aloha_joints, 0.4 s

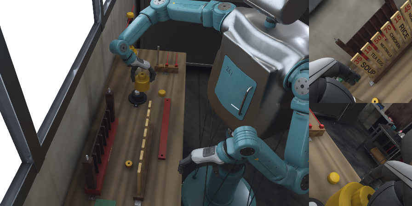R joints 79 61 -99 86 109 -98 -142, 346 -385 154, 0 1 -100, -97 25 0, 68, tips 15 5 124, 21 88 125, 4 88 125. L joints 15 27 -1 130 45 -99 -6, 398 230 228, 0 0 -100, -82 57 0, 96, tips 15 12 123, 21 -106 124, 4 -106 125. Torso joints 416. Base. Camera 805 685 1065, -33 -66 -68, -91 41 4
[0.265, 0.469, -0.015, 2.273, 0.789, -1.731, -0.112, 1.00, 0.015, 0.012, 0.123, 0.021, -0.106, 0.124, 0.004, -0.106, 0.125, 1.387, 1.058, -1.721, 1.495, 1.898, -1.703, -2.477, 0.71, 0.015, 0.005, 0.124, 0.021, 0.088, 0.125, 0.004, 0.088, 0.125, 0.416, 0.000, 0.000, 0.000]

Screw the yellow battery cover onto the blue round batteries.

[0.270, 0.469, -0.013, 2.277, 0.793, -1.738, -0.108, 1.00, 0.015, 0.012, 0.123, 0.021, -0.106, 0.124, 0.004, -0.106, 0.125, 1.369, 1.017, -1.762, 1.358, 1.804, -1.726, -2.703, 0.56, 0.016, 0.032, 0.122, 0.020, 0.070, 0.124, 0.005, 0.078, 0.124, 0.414, 0.000, 0.000, 0.000]
